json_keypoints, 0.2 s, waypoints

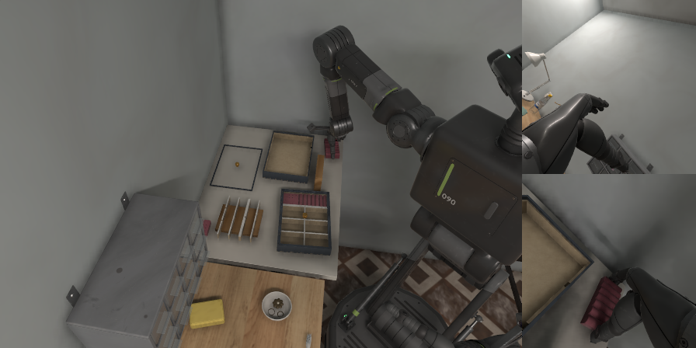R -136 -589 20, -6 5 -100, -66 -75 0, 95, tips 15 -9 124, 23 102 125, 6 101 125, -10 40 63, -21 39 57. L 510 96 480, 37 -92 15, -84 -40 -36, 96, tips 15 12 123, 21 -106 124, 4 -106 125, -13 -107 122, -28 -104 102. Camera 807 170 1075, -42 -55 -72, -79 61 0
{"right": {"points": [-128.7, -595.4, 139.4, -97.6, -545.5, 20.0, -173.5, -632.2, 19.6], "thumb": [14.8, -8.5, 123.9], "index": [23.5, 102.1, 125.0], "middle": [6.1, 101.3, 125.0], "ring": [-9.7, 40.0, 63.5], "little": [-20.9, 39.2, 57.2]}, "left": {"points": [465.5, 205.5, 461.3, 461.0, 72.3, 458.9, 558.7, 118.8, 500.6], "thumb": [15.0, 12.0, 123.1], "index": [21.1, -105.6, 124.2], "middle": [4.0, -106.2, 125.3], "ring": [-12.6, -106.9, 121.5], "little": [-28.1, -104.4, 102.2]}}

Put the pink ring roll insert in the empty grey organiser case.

{"right": {"points": [-127.8, -595.6, 158.9, -103.5, -551.3, 39.1, -168.6, -627.1, 39.6], "thumb": [15.8, 11.5, 126.9], "index": [23.5, 90.4, 126.9], "middle": [6.1, 91.0, 126.0], "ring": [-9.7, 40.0, 60.5], "little": [-20.3, 40.2, 55.0]}, "left": {"points": [465.2, 205.0, 461.5, 460.7, 71.8, 459.1, 558.5, 118.4, 500.8]}}
